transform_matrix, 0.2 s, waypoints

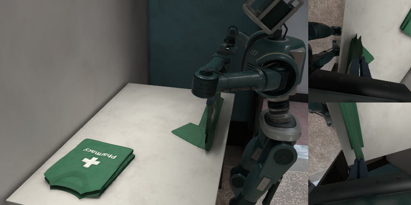R 243 -511 1055, 17 -1 -98, 98 -6 17, 4. L 294 103 1055, 16 -1 -99, 98 -7 16, 5. Base. Camera 256 1462 1658, 20 -89 -41, -98 -21 -1
right matrix: 0.066 0.983 0.173 0.243 0.998 -0.064 -0.014 -0.511 -0.002 0.173 -0.985 1.055; gripper: 0.004
left matrix: 0.072 0.984 0.165 0.294 0.997 -0.071 -0.010 0.103 0.002 0.165 -0.986 1.055; gripper: 0.005
base: 0.000 0.000 0.000

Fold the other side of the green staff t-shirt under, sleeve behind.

right matrix: 0.066 0.981 0.182 0.250 0.998 -0.065 -0.013 -0.512 0.000 0.183 -0.983 1.051; gripper: 0.000
left matrix: 0.072 0.981 0.180 0.302 0.997 -0.072 -0.006 0.102 0.007 0.180 -0.984 1.050; gripper: 0.007
